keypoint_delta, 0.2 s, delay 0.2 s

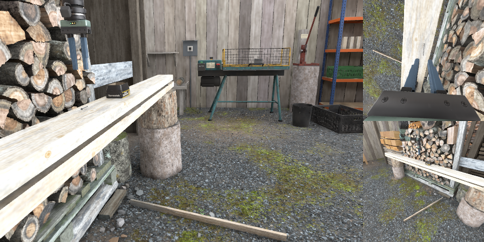R -327 33 859, 0 100 0, -100 0 1, 22. Camera 919, 0 25 97, 100 2 0

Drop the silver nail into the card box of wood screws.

R500540500
